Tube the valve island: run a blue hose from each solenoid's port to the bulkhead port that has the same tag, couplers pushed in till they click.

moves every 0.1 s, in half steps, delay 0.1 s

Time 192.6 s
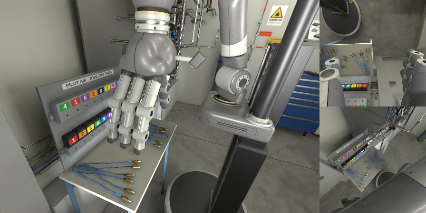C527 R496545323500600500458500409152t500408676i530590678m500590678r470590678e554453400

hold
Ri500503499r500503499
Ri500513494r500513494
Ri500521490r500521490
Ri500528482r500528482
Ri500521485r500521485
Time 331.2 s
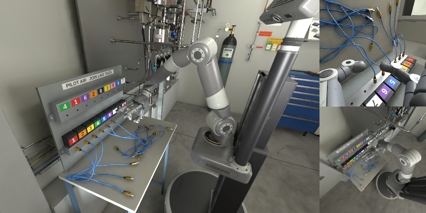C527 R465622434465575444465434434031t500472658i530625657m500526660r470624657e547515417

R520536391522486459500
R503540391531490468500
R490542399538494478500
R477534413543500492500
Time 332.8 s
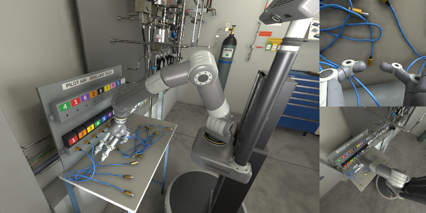C527 R448647409484599502444493417031t500472658i530624657m500526660r470621660e539527381

Rr500507493
R499502502t500505500m500495500r500504496
R500510503r500503497
R500520503m500495500
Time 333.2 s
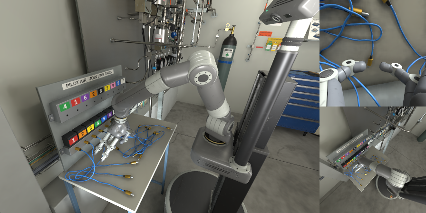C527 R448647409484599502444493417028t500474658i530624657m500525660r470622659e539527381

R500528503t500503500m500495500
R500530503t500502500m500495500
R499528502t500503500m500495500r500503497
R500522500t500503500m500494500
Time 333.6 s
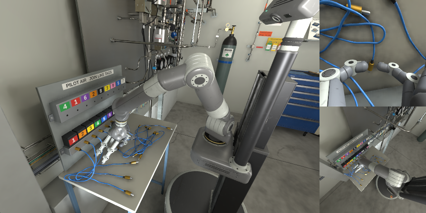C527 R448653409484599502444493417018t500477658i530624657m500519660r470621660e536529380

R502516501t500504500m500495500
R500510500t500504500m500494500
R500506500t500504500m500494500
Rt500504500m500494500
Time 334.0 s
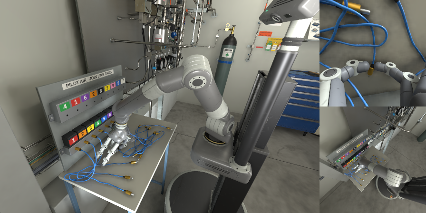C527 R448656409484599502444493417008t500481658i530624657m500512661r470621660e534531380

Rt500504500m500494500
Rt500500499m500498499
Rt500504497i500496503m500492495r500501499
R500500500t500508495i500493506m500487492r500498502
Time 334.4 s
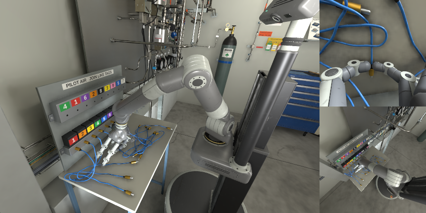C527 R448656409484599502444493417003t500483658i530624657m500509661r470621660e534531380

R500496500t500510495i500493506m500485491r500494505
R500492500i500492506r500492506
R500484500i500492506r500492506
R499478502t500509496i500492506m500487492r500493505
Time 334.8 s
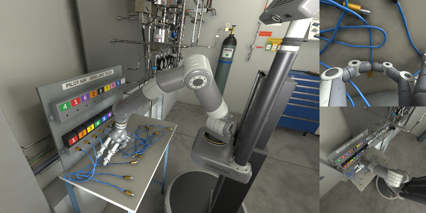C527 R448655409485599502444493417000t500485657i530616664m500506659r470614666e535531380

R499472502i500492505r500493505
R500472500t500509495i500492505
R500482500i500492505m500486491
R500494500t500509495i500492505r500500499
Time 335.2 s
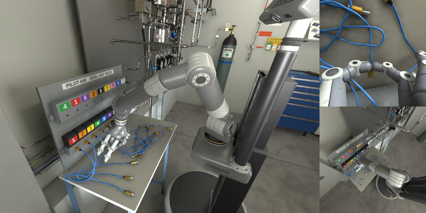C527 R448650409484599502444493417000t500485658i530607670m500506660r470607671e537529381

Ri500492504r500501499
hold
Ri500496502r500496502
Ri500496502
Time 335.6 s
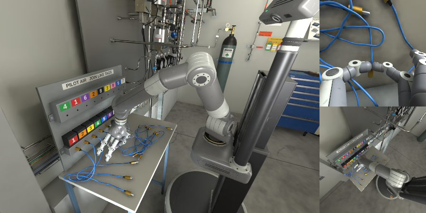C527 R448649409485599502444493417000t500485658i530598675m500506660r470607670e537528381

R501496498
R509482491499500502500r500495502
R516468482496498502500
R525450469492496504500r500495502
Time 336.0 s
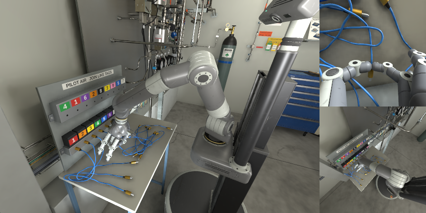C527 R449647408484599501444492417000t500485658i530595676m500506660r470600674e539527381

R531434461489496505500r500495502
R536418454484492505500e573446553
R535410449475488507500e574446572
R528404448467486508500
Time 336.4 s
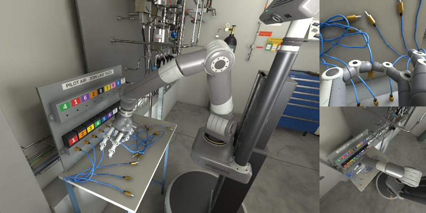C527 R456631398479597490449481416000t500485658i530595677m500506660r470595676e553517388

R519402447461482509500
R499404447457484511500
R477408443453490513500
R453418443455496517500
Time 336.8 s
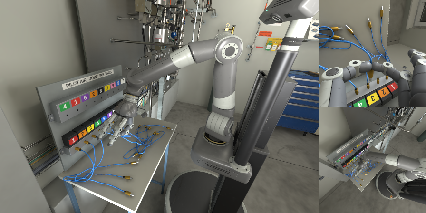C527 R458610386474588460461453421000t500485658i530595677m500506660r470595676e565510403

R433426446457500521500
R423432449459504525500
R420438454464504528500
R418444463469504529500
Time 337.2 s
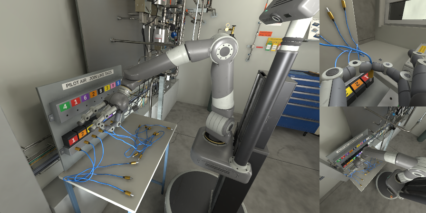C527 R441592372459564435473424441000t500486658i530595677m500506660r470595676e560511404

R418456473474506526500
R425470487480504517500
R434482502486502509500e449524482
R451494509491502506500
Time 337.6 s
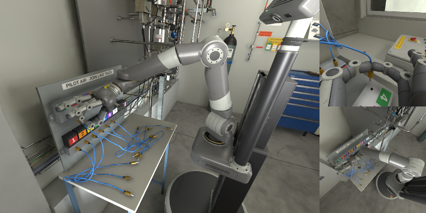C527 R427584369451549428482414453000t500486658i530595677m500506660r470595676e553514402

R468498506
R484498505
hold
hold
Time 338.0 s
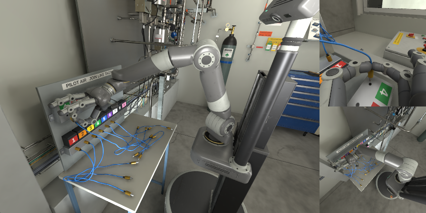C527 R421584370450546427484412455000t500486658i530595677m500506660r470595676e546517400

hold
R495498504499500502500
R487498508
R484500508
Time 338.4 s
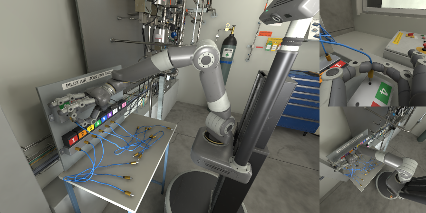C527 R420583370449546427484412456000t500486658i530595677m500506660r470595676e546517400

R488500503
R490502500
R489502502
R494498505
